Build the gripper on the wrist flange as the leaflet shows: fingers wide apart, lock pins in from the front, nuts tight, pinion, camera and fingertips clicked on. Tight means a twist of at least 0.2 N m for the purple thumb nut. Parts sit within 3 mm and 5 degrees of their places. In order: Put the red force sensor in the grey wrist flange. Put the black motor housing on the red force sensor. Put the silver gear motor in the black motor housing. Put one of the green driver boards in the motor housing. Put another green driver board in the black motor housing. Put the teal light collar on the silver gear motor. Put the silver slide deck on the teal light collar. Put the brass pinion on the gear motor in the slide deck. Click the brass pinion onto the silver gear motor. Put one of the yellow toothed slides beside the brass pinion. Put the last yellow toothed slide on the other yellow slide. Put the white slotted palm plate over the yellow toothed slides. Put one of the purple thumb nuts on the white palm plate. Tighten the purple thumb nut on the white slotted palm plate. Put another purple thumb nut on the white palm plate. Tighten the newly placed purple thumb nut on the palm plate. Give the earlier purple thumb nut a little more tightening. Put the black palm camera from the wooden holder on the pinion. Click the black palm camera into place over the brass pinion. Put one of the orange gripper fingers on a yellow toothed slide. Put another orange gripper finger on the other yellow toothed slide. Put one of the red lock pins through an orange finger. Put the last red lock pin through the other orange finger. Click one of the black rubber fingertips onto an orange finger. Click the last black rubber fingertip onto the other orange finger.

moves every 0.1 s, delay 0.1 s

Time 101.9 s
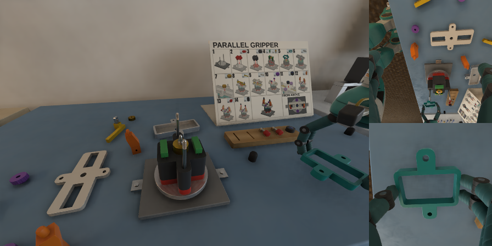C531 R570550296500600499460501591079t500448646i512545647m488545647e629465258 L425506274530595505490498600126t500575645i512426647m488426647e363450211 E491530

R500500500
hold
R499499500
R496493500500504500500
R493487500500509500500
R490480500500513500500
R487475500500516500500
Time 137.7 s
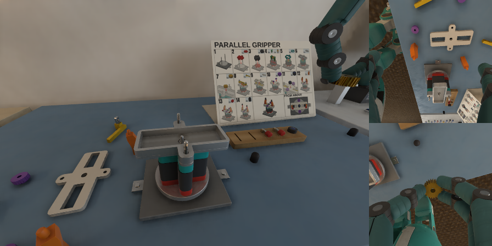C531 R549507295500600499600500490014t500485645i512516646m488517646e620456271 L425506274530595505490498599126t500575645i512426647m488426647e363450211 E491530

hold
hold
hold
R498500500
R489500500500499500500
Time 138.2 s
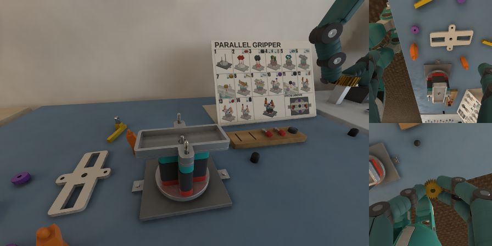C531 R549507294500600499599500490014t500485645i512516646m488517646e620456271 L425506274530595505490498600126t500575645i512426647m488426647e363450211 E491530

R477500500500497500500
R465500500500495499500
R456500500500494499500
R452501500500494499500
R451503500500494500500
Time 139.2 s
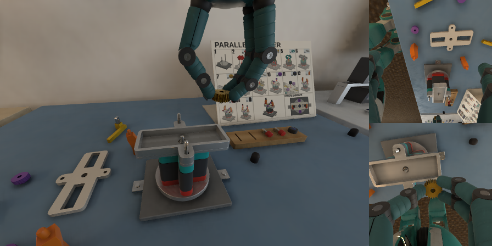C531 R505515294503600499599497510014t500485645i512516646m488517646e578467298 L425506274530595505490498600126t500575645i512426647m488426647e363450211 E491530

R473527500501495500500
R481523500501496500500
R488517500500497500500
R494509500
hold
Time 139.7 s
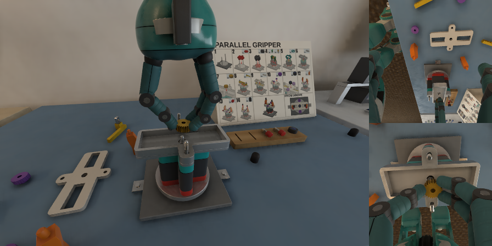C531 R495526294504600499599496516014t500485645i512516646m488517646e568472299 L425506274530595505490498600126t500575645i512426647m488426647e363450211 E491530

hold
hold
R500503500
R499506500500500499500
R499508500
R500507500
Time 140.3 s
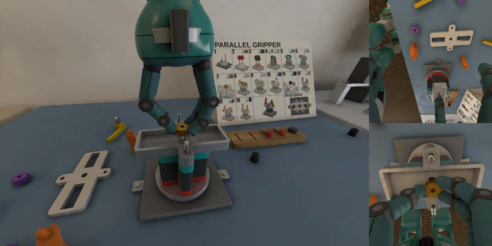C531 R495528294504600500599496516014t500485645i512516646m488517646e567474299 L425506274530595505490498600126t500575645i512426647m488426647e363450211 E491530

R501505500
R500503500
R500502500
hold
hold
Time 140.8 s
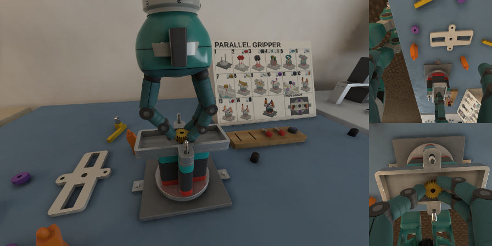C531 R495530294504600500599496516014t500485645i512516646m488517646e568475299 L425506274530595505490498600126t500575645i512426647m488426647e363450211 E491530

hold
R500502501
R500504501
R500504500
hold
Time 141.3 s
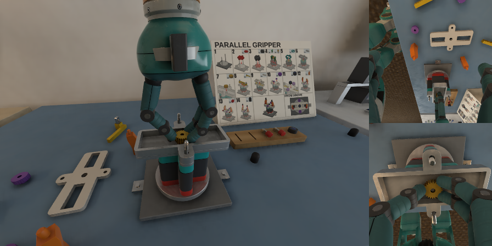C531 R495531294504600500599496516014t500485645i512516646m488517646e568475299 L425506274530595505490498600126t500575645i512426647m488426647e363450211 E491530

hold
Rt500505498i500495498m500495498
Rt500502499i500498499m500498499
Rt500499500i500501500m500501500
Rt500498500i500502500m500502500
Rt500497500i500503500m500503500
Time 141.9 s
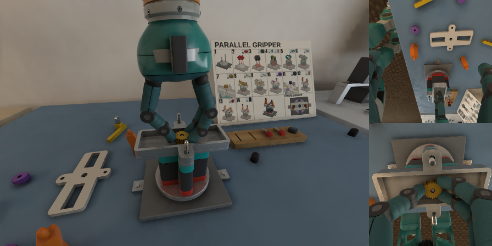C531 R495531294504600500599496516016t500484645i512517646m488518646e568475299 L425506274530595505490498600126t500575645i512426647m488426647e363450211 E491530

Rt500498500
R500499500
R500496500500500501500t500498500m500499500
R500492500500500502500m500499500
R500490499500500503500t500498500
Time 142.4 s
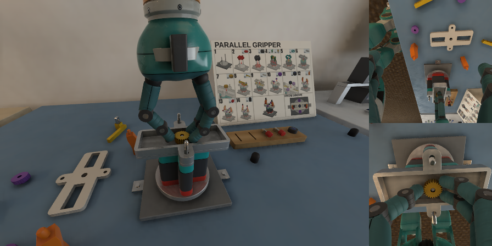C531 R495530294503600500599497516022t500481645i512519646m488520646e568475299 L425506274530595505490498600126t500575645i512426647m488426647e363450211 E491530

R500491499
R500495500500500501500
hold
hold
R500500500t500504500i500497500m500496500
Ri500496500
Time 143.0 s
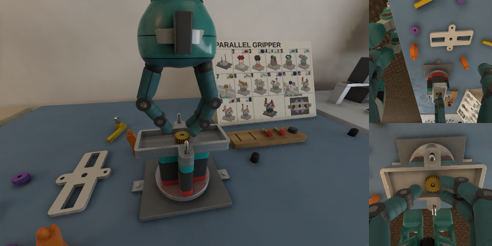C531 R495527294501600500599499516023t500480645i512520646m488519646e570474299 L425506274530595505490498600126t500575645i512426647m488426647e363450211 E491530

Rt500504500m500495500
Rt500504500i500496500m500495500
Rt500504500i500496500m500495500
Rt500504500i500496500
Rt500501500i500500501m500499500
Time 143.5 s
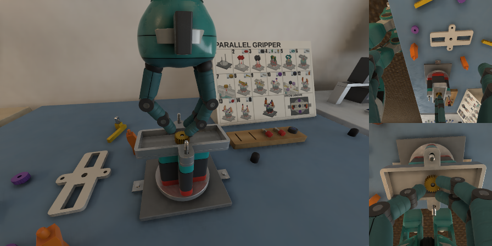C531 R495527294501600500599499516010t500486645i512514646m488512646e570474299 L425506274530595505490498600126t500575645i512426647m488426647e363450211 E491530

Rt500505498i500497499m500496499
Rt500501500i500498500m500499500
Rt500503499i500497499m500497499
Rt500506498i500494498m500495498
R500502500t500500501i500499500m500499500
R500505500t500502499i500498499m500498499
R500506500t500496502i500502502m500503502
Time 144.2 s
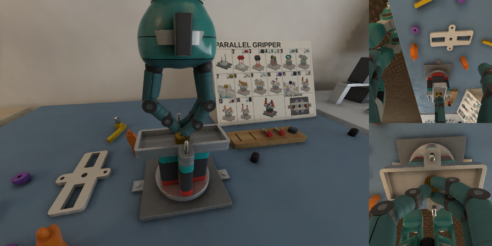C531 R495528294501600500599499516000t500492644i512509645m488507645e570474299 L425506274530595505490498600126t500575645i512426647m488426647e363450211 E491530

R500505500i500502501
R500504500m500503501
R500506500i500502501m500504501
R500508500
R500509500i500503502m500505502
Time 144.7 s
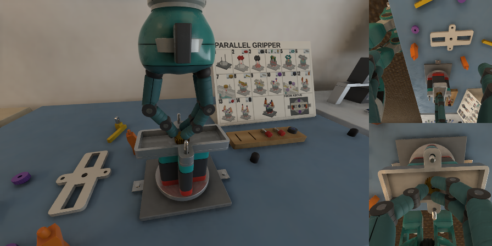C530 R495529294501600500599499516002t500489645i512509645m488508645e569475299 L425506274530595505490498600126t500575645i512426647m488426647e363450212 E491530

Rm500505503
Ri500504503m500506503
Rm500507504
Ri500505503
Ri500505504m500508504
Ri500505504m500508504
R501507500t500495500i500510504m500513504
R501502500t500492500i500515503m500518504
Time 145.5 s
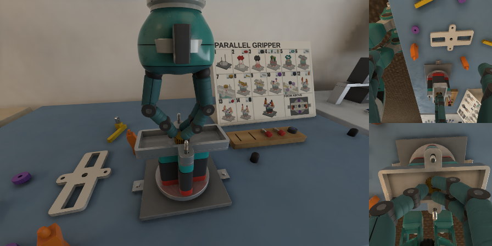C530 R495529294501600500599499516003t500489645i512509646m488508646e569475299 L425507274530595505490498600126t500575645i512426647m488426647e363450212 E491530

R501495500i500516503m500520503
R502486500i500515502m500518502
R501479500i500504500m500505500
R500481500i500496498m500494498
R500487500i500494498m500491498
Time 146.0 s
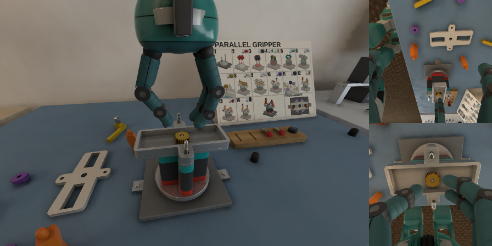C531 R495522294501600500599499516026t500481645i512523648m488526648e569470299 L425506274530595505490497600126t500575645i512426647m488426647e363450211 E491530

R500494500i500495499
Rm500496499
Rm500498500
hold
R500500500500501500500 L500500500500501500500t500496500i500504500m500504500
R504497501500504501500 L498500501501504501500t500488500i500512500m500512500
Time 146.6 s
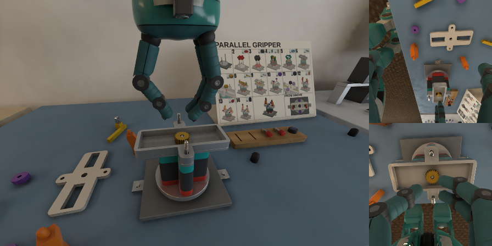C531 R495520294501600500599499516020t500481645i512518647m488518647e569470299 L425506274530595505491497600126t500574646i512427647m488427647e363450211 E491530

R508493500499508502500 L496500501502507501500t500488500i500512500m500512500
R512489500499512503500 L494500501503512502500t500490500i500511500m500511500
R516487499499515503500 L492501502504515503500t500493500i500511500m500511500
R518487500499517503500 L492501502504516503500t500495500i500511500m500511500
R519488500498517503500 L492501502504516503500t500495500i500511500m500511500
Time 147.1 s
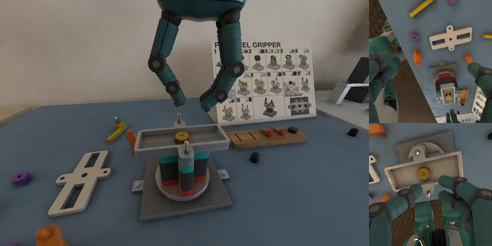C531 R502514294496600499600504492020t500481645i512518647m488518647e579467297 L422506275527596504514491599095t500559646i512446647m488446647e363450211 E491530

R520489500498516503500 L492502502504516503500t500494500i500511500m500511500
R521491499498516503500 L493503502504516503500t500492500i500511500m500511500
R521493500497517503500 L493504501504517502500t500492500i500511500m500511500
R521493500497517503500 L493504501504517502500t500491500i500512500m500512500
R522494500497517503500 L493505502504516503500t500491500i500512500m500512500
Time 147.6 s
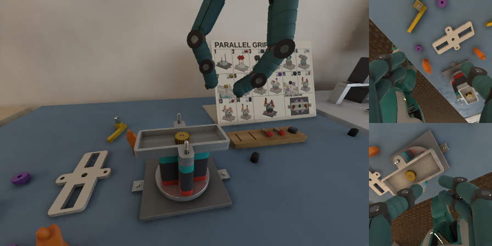C531 R513509294489599497592509461020t500481645i512518647m488518647e594465292 L418508276524597504544485588068t500548646i512462647m488462647e363451211 E491530

R522495500497516503500 L494505502504516503500t500491500i500512500m500512500
R522497500497516503500 L494506501503516503500t500491500i500506500m500506500
R522497500497516503500 L494506501503516503500t500489500i500505500m500505500
R523499500496516503500 L495507501503517503500t500488500
R523499499496516503500 L496507501503517502500t500497499i500504499m500504499
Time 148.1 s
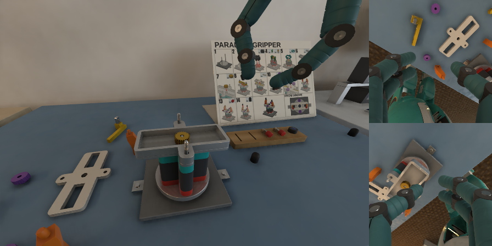C531 R525507294482598496574511434020t500481645i512518647m488518647e609463283 L414511277520598504570483569042t500533646i512474647m488474647e363452212 E491530

R523499500496517503500 L496508501503516502500t500490497i500510497m500510497
R523499500496516503500 L496508501503516503500t500496499i500502499m500502499
R523500500496516502500 L497508501502517503500t500490498i500505499m500505499
R523501500495516502500 L497507501502517503500t500500501i500495501m500495501
R522501500495516503500 L497508501503516502500t500501501i500496501m500496501
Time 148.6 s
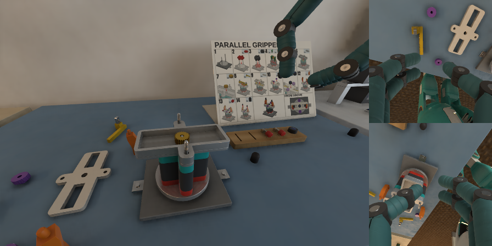C530 R538507294476597495550508414020t500481645i512518647m488518647e621460270 L412515277517599502589484543027t500523644i512479645m488479645e363454213 E491530

R522500500495516503500 L497508501503516502500
R521500499495515502500 L497508500502517503500e500500502
R519500500496513502500 L497508500502517503500
R514500500497510502500 L498508501502517502500
R510500500497507501500 L498508501502517502500
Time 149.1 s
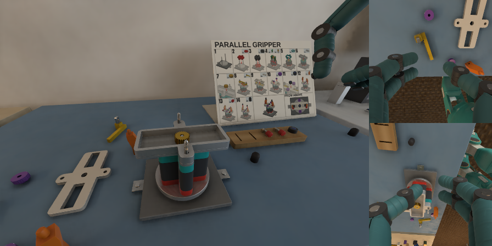C531 R548507293470595495526503403020t500481645i512518647m488518647e629454257 L411519278513599502598487512033t500526645i512475646m488475646e363455214 E491530

L498508501502516503500
R502500501 L498509500501516503500
R500500500500500500500 L498509500501517502500
R500500500 L498508501501517502500
L499508501501517502500
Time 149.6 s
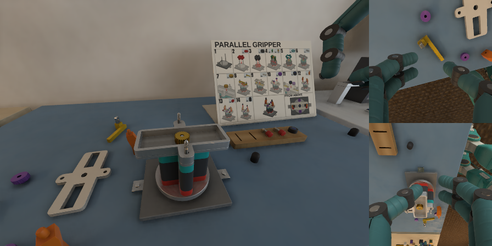C531 R549507293470595494523501403020t500481645i512518647m488518647e630453255 L410524278509600501598491480033t500526645i512475646m488475646e363458216 E491530

L499508500501517502500
L499508500501517502500
L499509500501517502500
L499509500501516502500
L499509500501516502500
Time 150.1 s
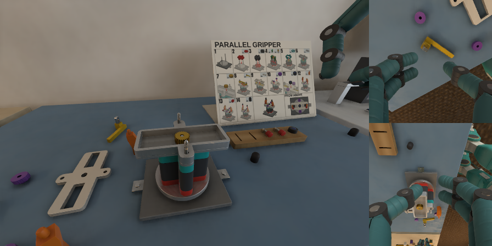C531 R549507293470595494523501403020t500481645i512518647m488518647e630453255 L409529278506600501586495450033t500526645i512475646m488475646e363461217 E491530

L499508501501517502500
L498508501500517503500
L498509500500517503500
L499509500500517502500
L499507500500515501500
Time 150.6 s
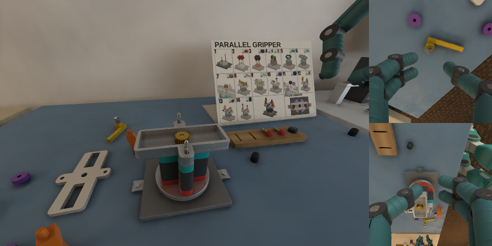C531 R549507293470595494523501403020t500481645i512518647m488518647e630453256 L408533278502600500566499425033t500526645i512475646m488475646e363463219 E491530

L499506500500513501500
L500506500500511502500
L500504500500508501500
L500502500
L500500500500501500500
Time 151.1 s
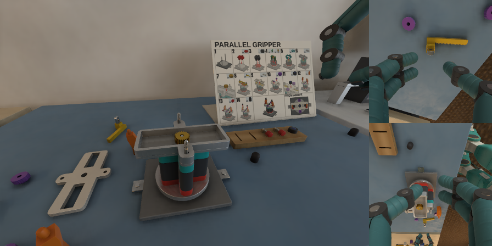C531 R549507293470595494523501403020t500481645i512518647m488518647e630453256 L408536278500600500552500415033t500526645i512475646m488475646e363465220 E491530

L500500500
hold
L500501501
L500508500
L500515500e501504503
L500521500
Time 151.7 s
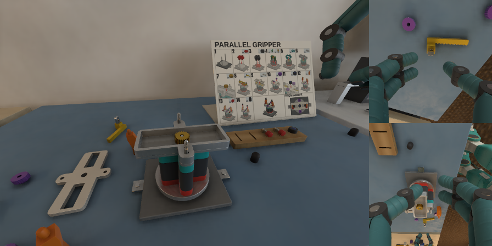C531 R549507293470595494523501403020t500481645i512518647m488518647e630453255 L408538278500600500552500414033t500526645i512475646m488475646e363466221 E491530

L500524500
L500525499
L500523499
L500519500
L500516500
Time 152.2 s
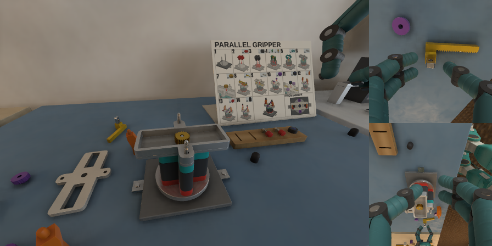C531 R549507293470595494523501403020t500481645i512518647m488518647e630453255 L408551278500600500552500414033t500526645i512475646m488475646e364472222 E491530

L499512500500500501500
L500509500
hold
L500501500
Lt500496500i500503500m500503500
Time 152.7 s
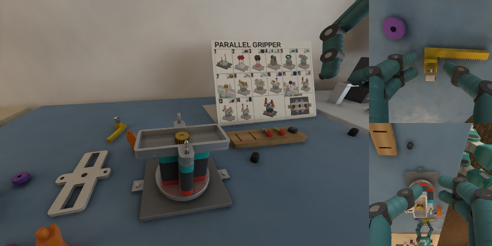C531 R549507293470595494523501403020t500481645i512518647m488518647e630453255 L408556278500600500552500414033t500526645i512475646m488475646e364474223 E491530

Lt500489500i500511500m500511500
L500500500t500489500i500511500m500511500
Lt500494498i500505499m500505499
Lt500498500i500502500m500502500
Lt500495499i500503499m500504499
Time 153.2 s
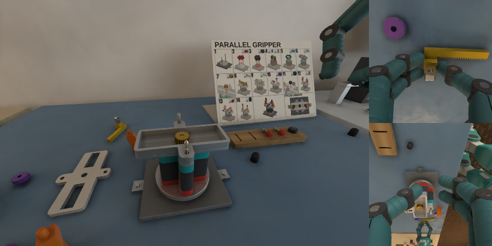C531 R549507293470595494523501403020t500481645i512518647m488518647e630453255 L408556278500600500552500414015t500517645i512484646m488484646e364474223 E491530

Lt500487496i500510497m500510497
Lt500480491i500516494m500516494
hold
Lt500487494i500510496m500512495
Lt500491497i500508498m500510497
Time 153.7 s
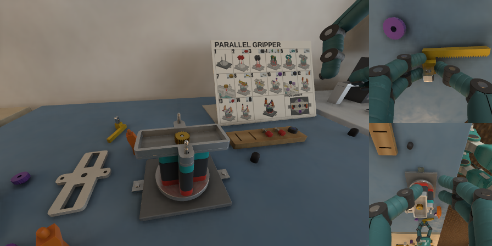C531 R549507293470595494523501403020t500481645i512518647m488518647e630453255 L408556278500600500552500414010t500513644i512486646m488485646e364474223 E491530

L500498500t500492497i500507498m500509497
L500496500
L500492500t500492497i500506498m500508497
L500489500t500493497i500505498
L500486500t500494498m500507498
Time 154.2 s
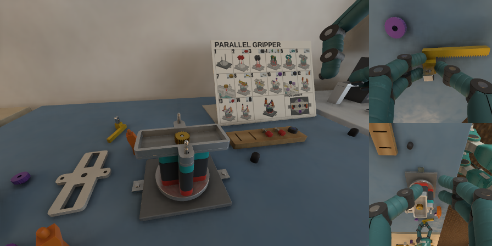C531 R549507293470595494523501403020t500481645i512518647m488518647e630453255 L408553278499600500552500414011t500514645i512486646m488485646e364473222 E491530

L500484500
L500487500i500504498
L500492500m500506498
Lt500494498
L500499500i500504499
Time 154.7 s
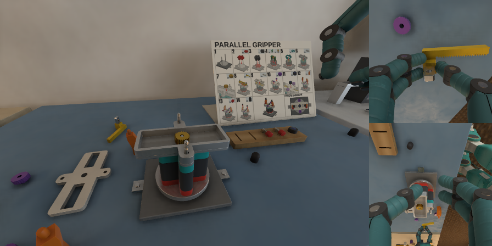C531 R549507293470595494523501403020t500481645i512518647m488518647e630453256 L408547278499600500552500414012t500515645i512486646m488485647e363470221 E491530

hold
hold
L506490501500497500500
L513480503500492500500
L520470504500488500500t500495498i500503499m500505498
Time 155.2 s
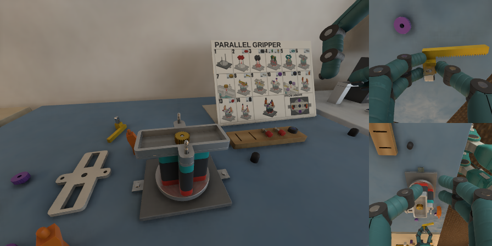C531 R549507293470595494523501403020t500481645i512518647m488518647e630453255 L410544278499600500555500416012t500515645i512486646m488485647e364469223 E491530

L526463505500485500500
L529461506500484500500
L532464506500484500500e511492526
L536469506499484500500e515493532
L539473508499484500500
